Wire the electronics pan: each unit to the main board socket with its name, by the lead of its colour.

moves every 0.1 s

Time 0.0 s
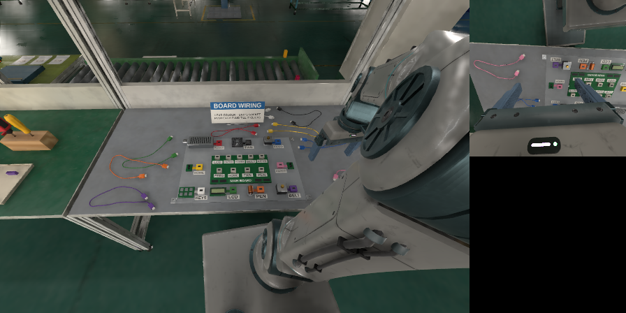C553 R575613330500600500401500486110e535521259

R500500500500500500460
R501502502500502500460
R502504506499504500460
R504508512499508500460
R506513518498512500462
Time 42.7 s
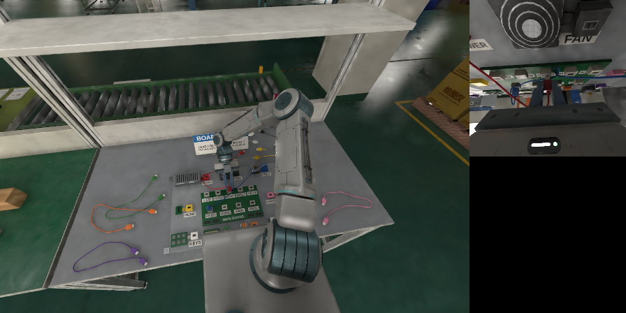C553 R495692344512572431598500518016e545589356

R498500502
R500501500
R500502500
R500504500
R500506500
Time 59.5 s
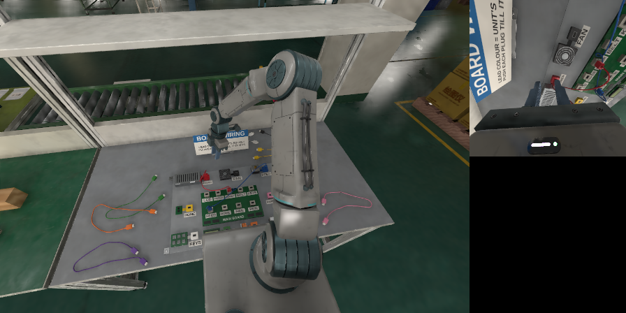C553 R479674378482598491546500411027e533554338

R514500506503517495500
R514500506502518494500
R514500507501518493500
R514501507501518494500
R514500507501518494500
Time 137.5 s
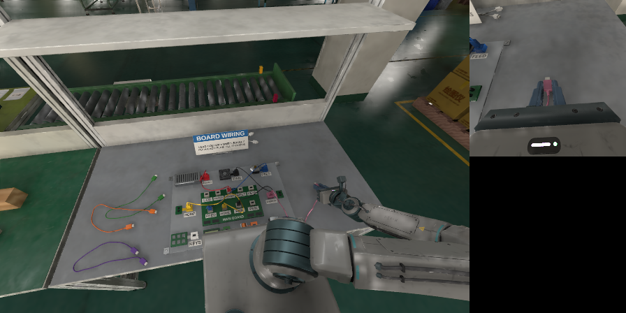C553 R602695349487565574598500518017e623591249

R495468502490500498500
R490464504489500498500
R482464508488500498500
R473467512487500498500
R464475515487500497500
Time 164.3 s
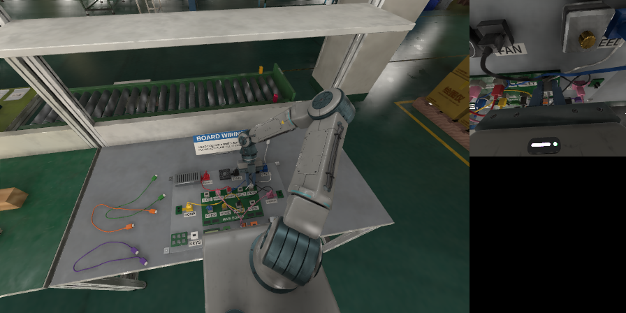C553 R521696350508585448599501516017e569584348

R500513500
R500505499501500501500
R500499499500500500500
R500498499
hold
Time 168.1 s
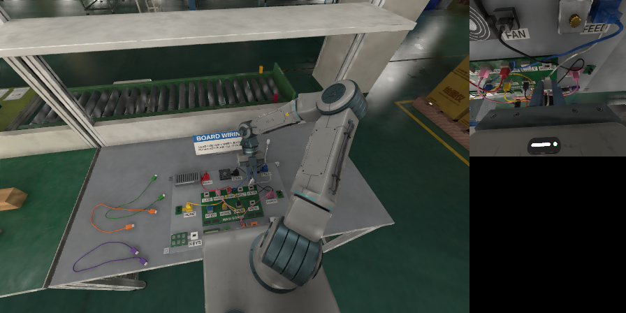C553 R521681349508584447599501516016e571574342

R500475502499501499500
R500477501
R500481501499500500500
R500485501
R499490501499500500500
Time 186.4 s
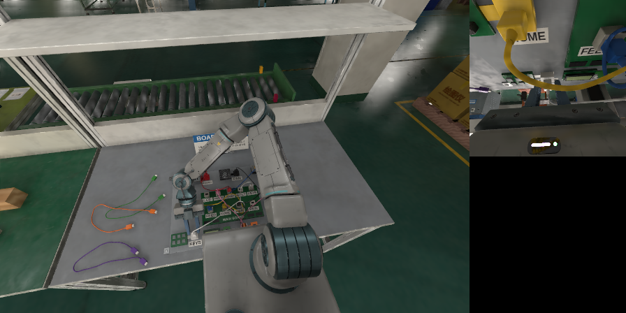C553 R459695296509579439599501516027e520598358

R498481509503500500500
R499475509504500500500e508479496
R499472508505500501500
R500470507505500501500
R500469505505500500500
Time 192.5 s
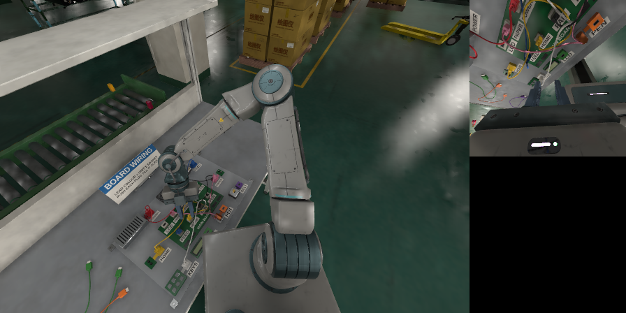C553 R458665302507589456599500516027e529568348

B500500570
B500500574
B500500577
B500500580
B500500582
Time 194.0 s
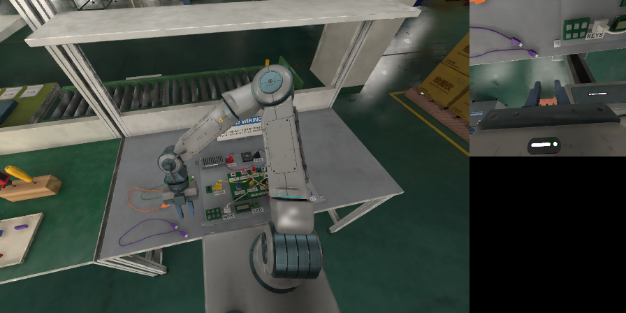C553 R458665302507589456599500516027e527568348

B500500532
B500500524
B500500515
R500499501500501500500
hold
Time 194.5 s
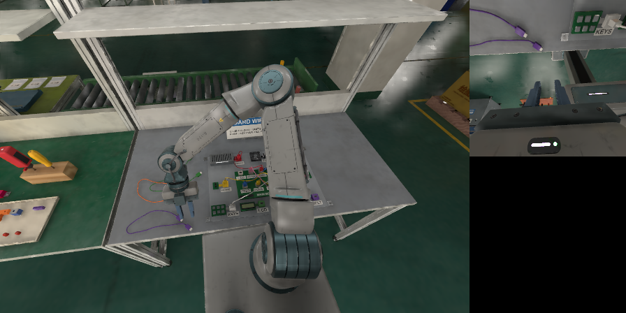C553 R458665302507589456599500516027e527568347

hold
hold
hold
R497501503502502500500
R492502506504504501500
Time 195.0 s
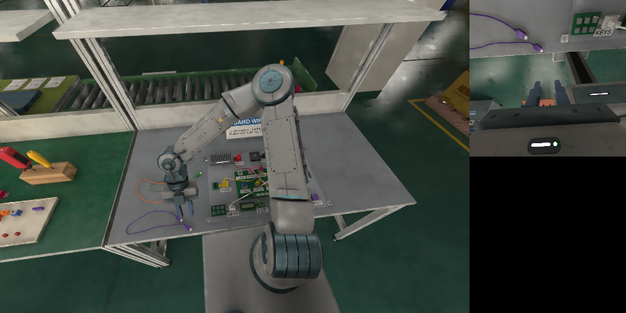C553 R456665303506590457599500514027e526567347

R488503509507507501500
R486504511510510501500
R485504512512511501500
R485505512513512500500
R484504512513513499500
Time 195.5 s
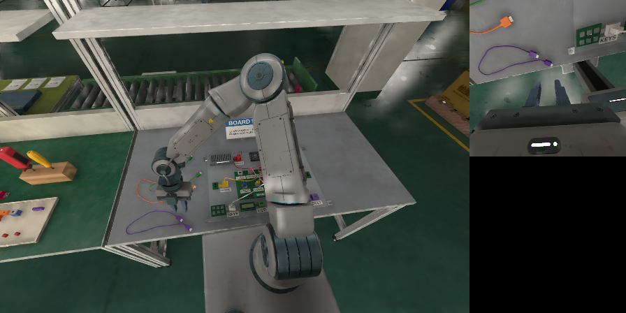C553 R449668309499597476600500494027e519558340

R484504512514513499500
R485504513514513499500
R485504512514513498500
R485504512513513497500
R484504513513513496500
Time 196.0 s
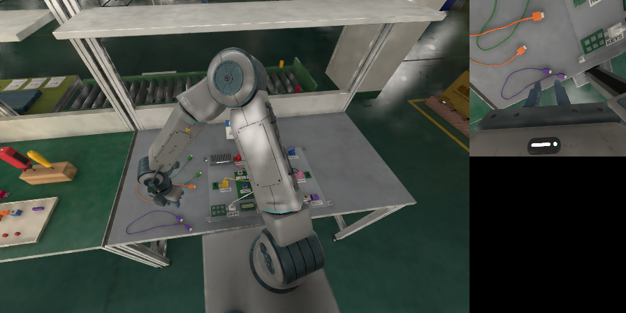C553 R440670316501600501595500469027e503549327

R485504513513513495500
R485504512513513495500
R485504512513513495500
R485505513512513494500
R485506512512513493500
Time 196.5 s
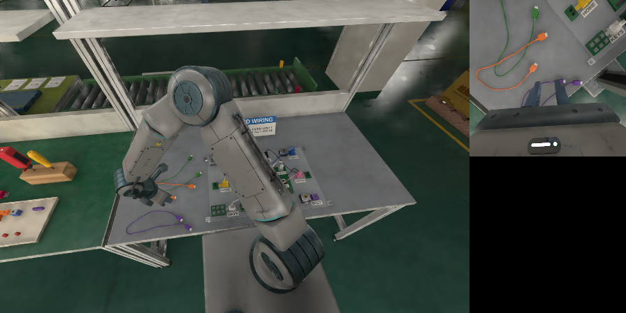C553 R432673323514596522584500446027e486552319

R485506512512513492500
R485507511511512492500
R486508511510512492500
R487509511510513491500
R487511511510513490500
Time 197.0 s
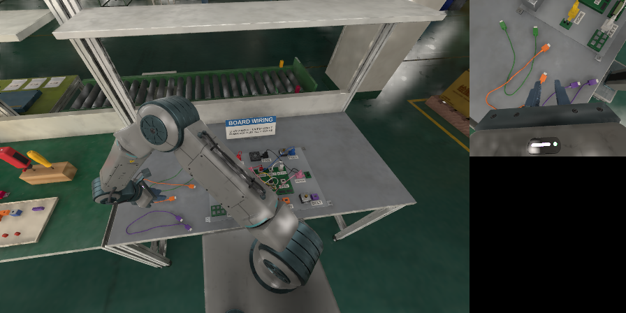C553 R424677329537587534568499427027e469565314

R488513510510513490500
R489514509509513490500
R491515507508512490500
R492517506508512489500
R494518504507513488500
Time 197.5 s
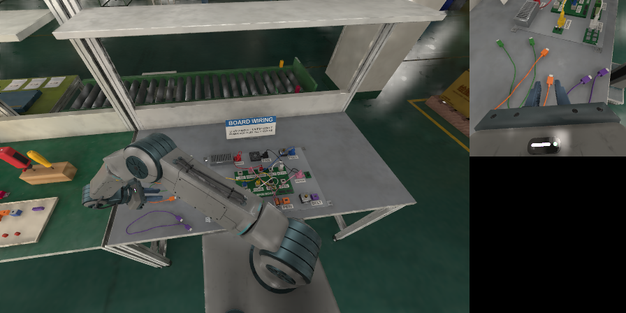C553 R419685333559573535551500414027e453587310

R496519503506513488500
R499517503506512489500
R500514501505510490500
R500510500503508492500
R500506500502506494500
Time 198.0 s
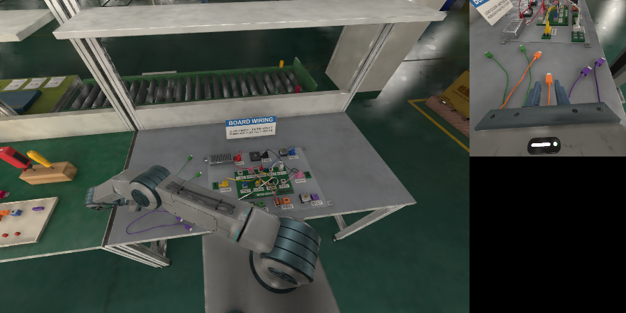C553 R418693334580555525530499405027e446614305

R500503500502504497500
R500501500
R500500500500500500500
hold
hold
R505501502
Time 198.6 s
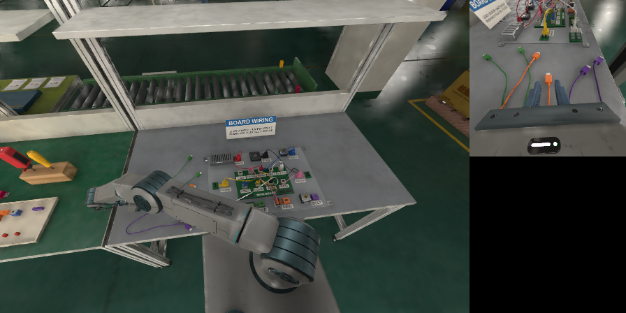C553 R418694333581553523528500404027e445619303

R510503503
R513505503500501500500
R514507503
R513509503
R512510503
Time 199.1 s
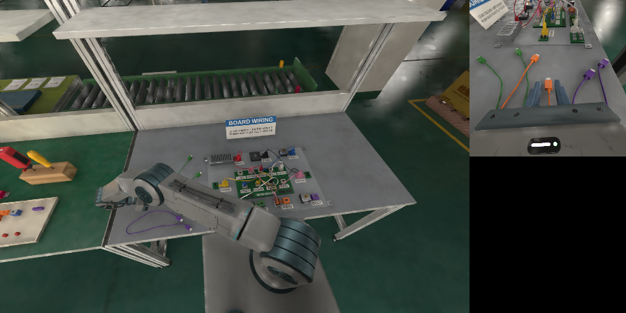C553 R424697335582553523527500404027e447615308

R509510502
R505508502500501500500
R503505501
R502503500
hold
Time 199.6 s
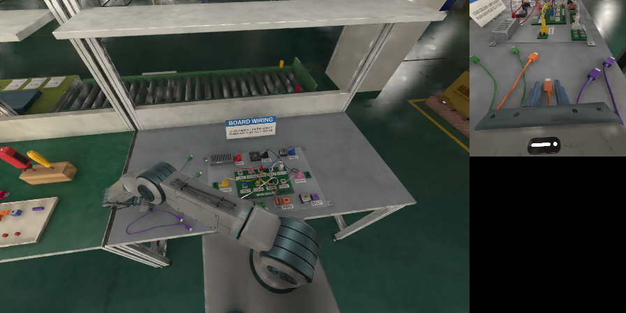C553 R427701336582553522526500403027e448616309

hold
R500499500500500500473
hold
hold
R500500500
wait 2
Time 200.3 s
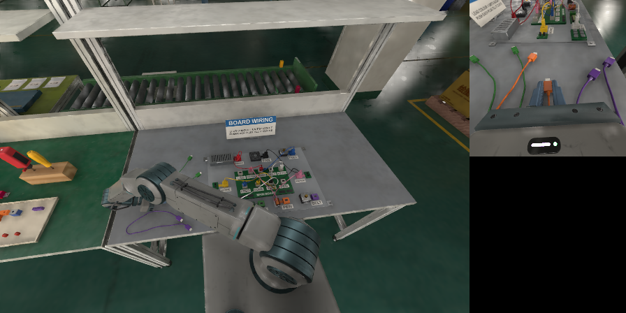C553 R427701336582553522526500403016e448616309

R500495500
R500489500500499501500
R501481500499498504500
R502475500497496507500
R505467501496495510500
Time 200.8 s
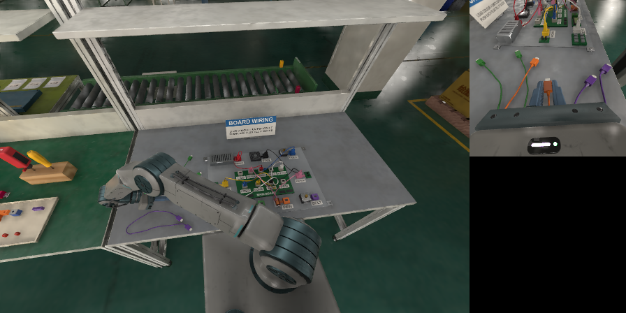C553 R428694336578558524530500405016e450604311

R510463502496494512500
R520463503495493514500e535431517
R530466505494492514500
R540474507493492513500
R545484507493492512500
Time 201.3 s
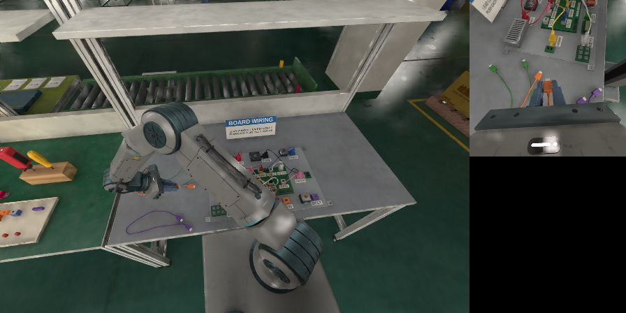C553 R440676338557577527543500410016e469568318

R547492506493492512500
R548497506492492512500
R549499507492492512500
R549499508492492512500
R548499507491491511500
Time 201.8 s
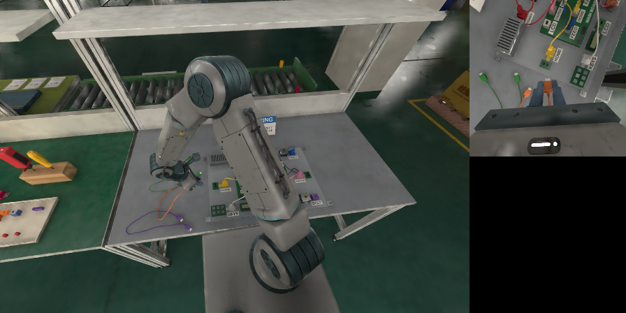C553 R464673342535590524555500417016e497547320

R548499507491491511500
R548499507491491511500
R547499507491491510500e554487501
R547499508490490509500
R548500508489490509500
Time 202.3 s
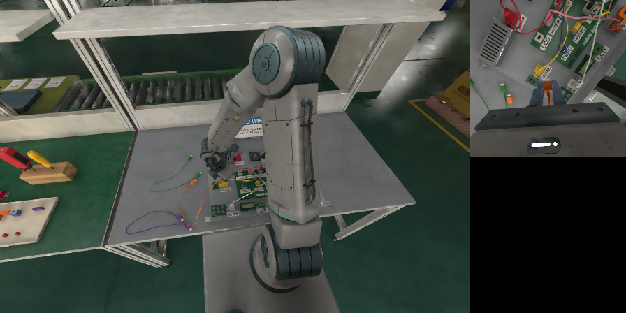C553 R493673346511599511571500429016e526538320

R548499508490490509500
R548499508490490509500
R548499508489489508500
R548499508489489507500
R548499508490489507500e565523495
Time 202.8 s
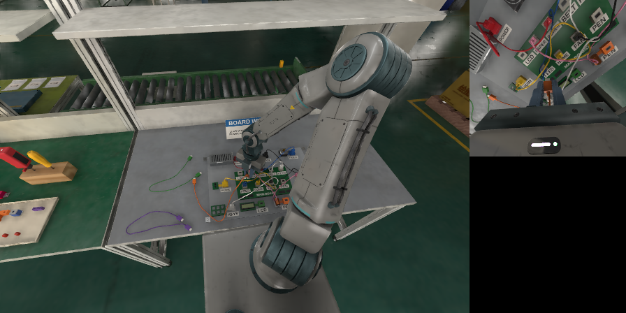C553 R519672350495600492583499445016e561543320

R548499508490488506500
R549500508489488505500
R548501508489487505500
R547503509490487504500
R546507508490487503500
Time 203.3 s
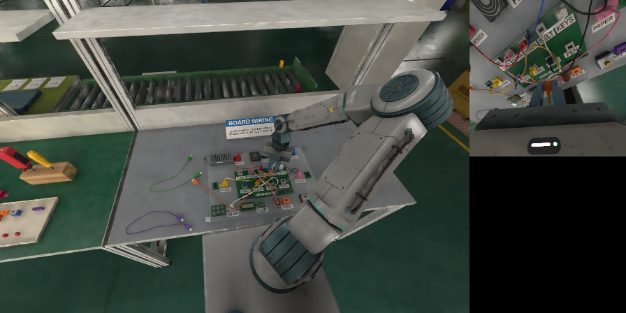C553 R546672355489595471594500465016e587557317

R540515507491486503500
R533523506491486502500
R522526504492485501500
R511526502493485500500
R504521501494485500500
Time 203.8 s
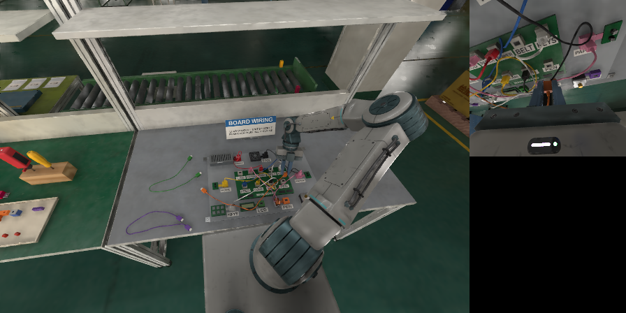C553 R561684357496588453600500492016e593573326

R501516501495486500500e495520517
R500510500496488499500e496514512
R500505500497491499500e496507508
R500502500499495500500
R500502500500498500500
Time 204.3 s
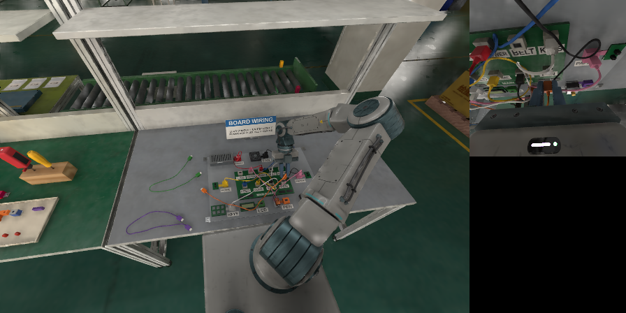C553 R561689357506585447599500511016e591580332

R500501499
hold
hold
hold
R500503501
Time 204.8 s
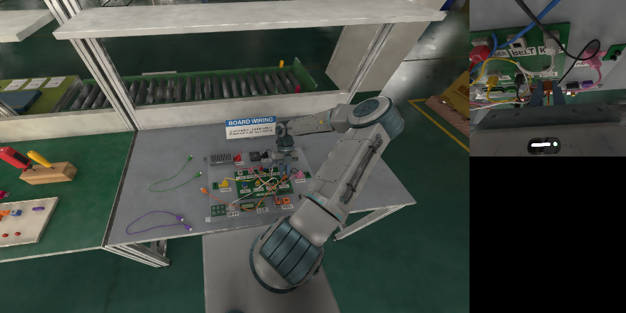C553 R561689357507585448599500512016e591580332

R501507501499499500500
R501508501
R500506501
R500505500
R500504500
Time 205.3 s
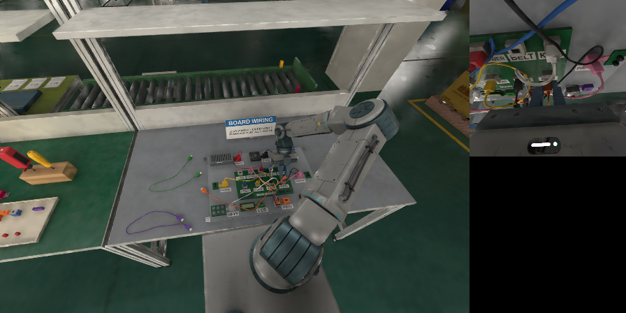C553 R562693357507584447599500513016e591583333

R500505500
R500507499
R500510499501500500500
R500515499502500500500
R499515499503500501500
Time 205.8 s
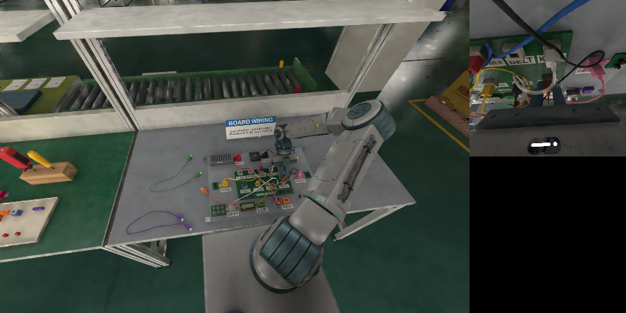C553 R562695358508584447599499513017e590585335

R499513499
hold
hold
R499507499501500500500
R499502500500500500500
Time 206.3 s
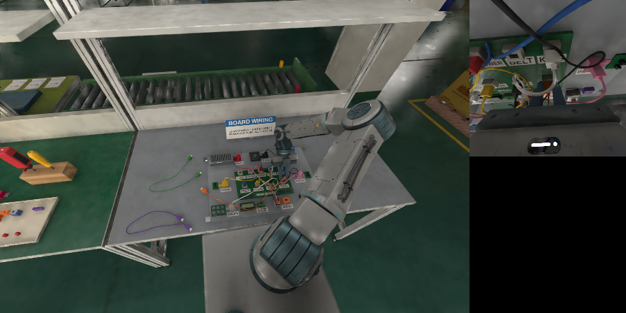C553 R562695358508585447599499513016e590585335

R499501500
hold
hold
hold
hold
R499501500500500500511
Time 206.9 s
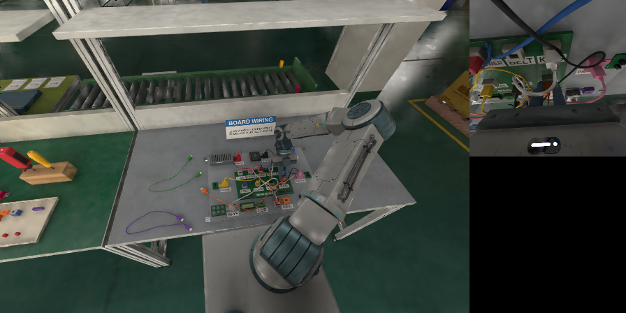C553 R562695358508585447599499513016e590584334

hold
hold
hold
R501497501
R500493503
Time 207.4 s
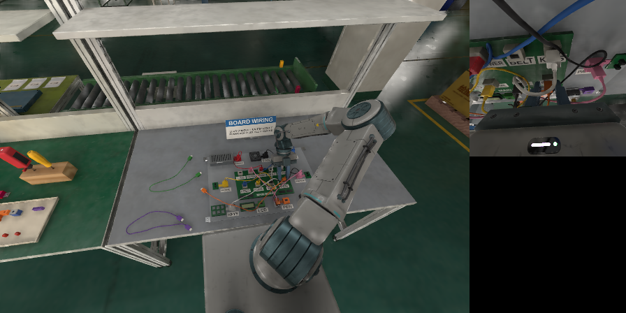C553 R562695358508585447599499513027e590584334

R499487506501500501500
R499481508502500501500
R500476508504500500500
R499473507504500500500
R499472505504501501500
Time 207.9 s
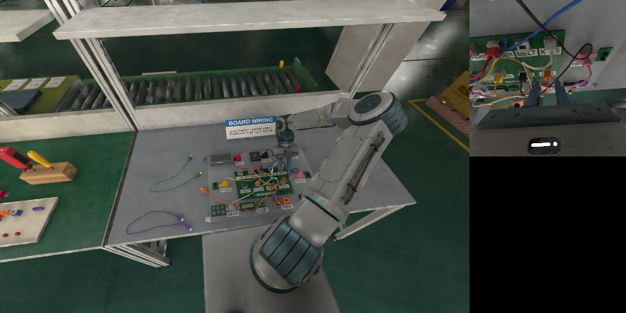C553 R561683362507587452599499513027e589576331

R499471504504501501500e502480484
R500471503505500501500
R500472502505500501500
R499475502504500501500
R499479501504500501500
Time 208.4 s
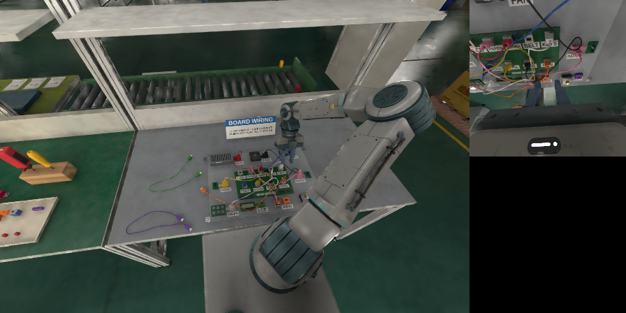C553 R561667363505592460599500512027e589564322

R500486501503500500500
R500494500
hold
hold
B496500501
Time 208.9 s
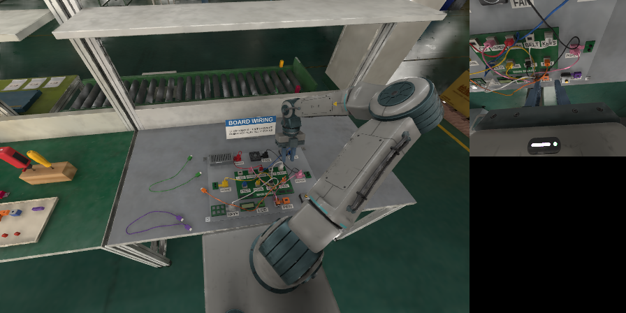C553 R561665363505592462599500512027e589561319

B485500501
B470500500
B456500500
B447500500
B444500500
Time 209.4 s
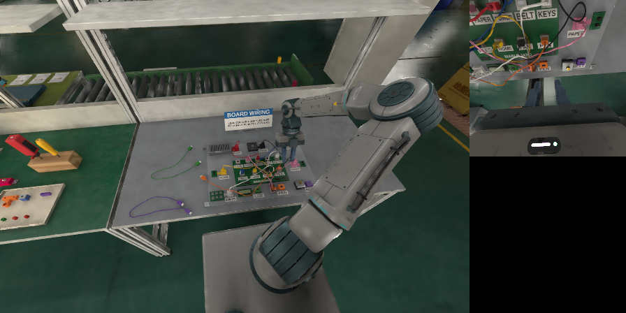C553 R561665363505592462599500512027e588561323

B447500500
B454500500
B466500500
B482500500
hold
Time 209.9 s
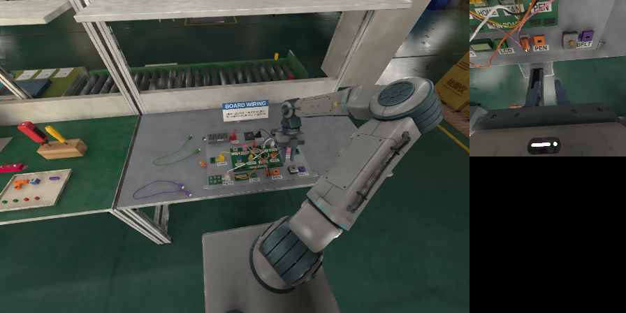C553 R561665364505592462599500512027e588561320

hold
hold
hold
hold
hold
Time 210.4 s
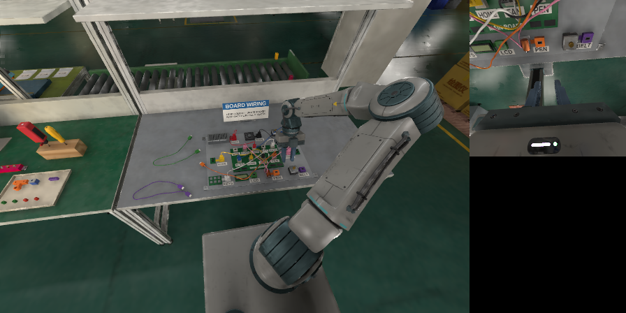C553 R561665363505592462599500512027e589561320

R495500501502499500500
R489501502505497501500
R482502503509495502500
R476503504511493502500
R468504506512493503500
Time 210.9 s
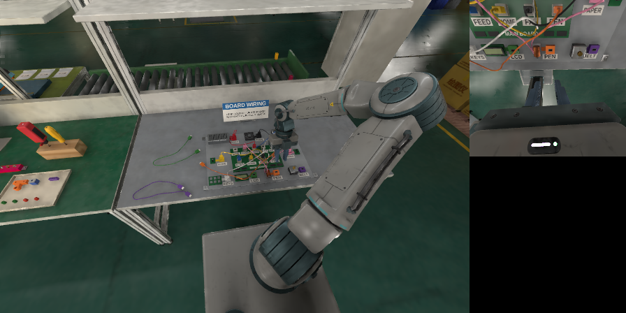C553 R553666365506596473598500519027e586558318

R462505508513493503500
R457505509513492503500
R454505509513492504500
R452505509513493505500e484497510
R452505509512493505500
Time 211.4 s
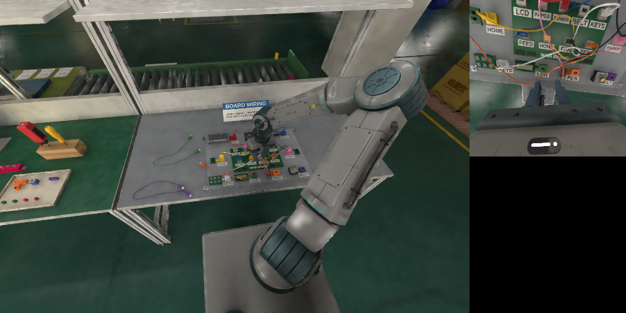C553 R527669370500600500594500534027e578555322

R452506509512492505500
R452506510512492506500
R453505509512493506500
R453505509512493506500e472499513
R452505509512493506500e472501514
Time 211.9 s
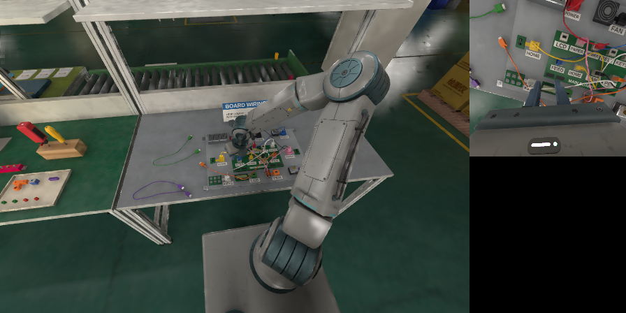C553 R503672375490598520589500546027e564553330

R452506510512492507500
R453506510511492508500
R453506509511493508500e482515518
R453509509511493508500e490527524
R455513510511492508500e497538528
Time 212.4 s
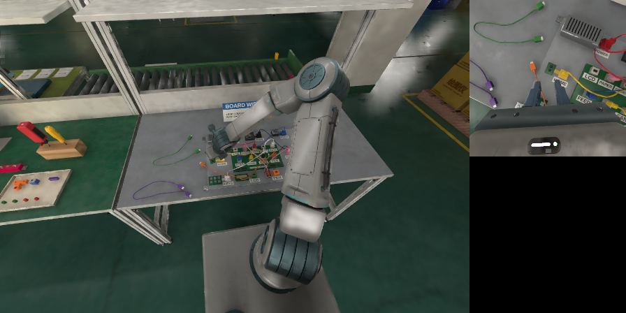C553 R477676380474589537581500558027e552560341

R460519509511492508500e504550530
R468525507511493509500e511559529
R479527505511493510500e520562523
R490526504510493510500e528562515
R497520502510493510500e534559507
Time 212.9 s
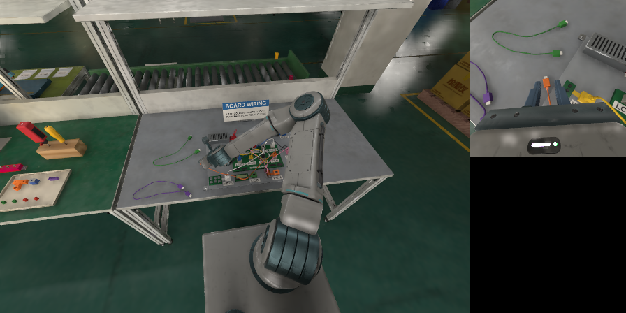C553 R462689383454575547572500569027e559590353

R499514501510493510500
R500509500508494508500
R501505500505495506500
R500502500503497504500
hold
